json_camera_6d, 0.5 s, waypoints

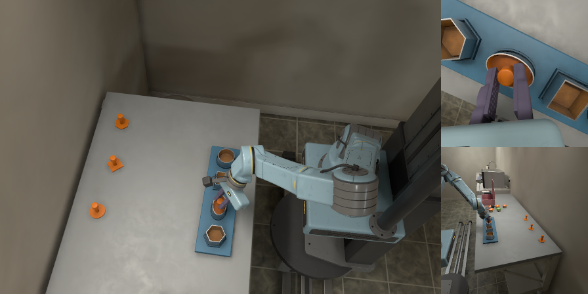R -5 160 1310, -50 63 59, -48 -77 42, 18. Base. Camera 1276, 6 -52 -85
{"arm": {"position": [-0.005, 0.160, 1.310], "rotation": [-0.722, 0.080, -0.687, -0.483, -0.770, 0.418], "gripper": 0.018}, "base": [0.000, 0.000, 0.000]}

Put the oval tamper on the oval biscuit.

{"arm": {"position": [-0.005, 0.160, 1.310], "rotation": [-0.722, 0.080, -0.687, -0.483, -0.769, 0.418], "gripper": 0.034}, "base": [0.000, 0.000, 0.000]}
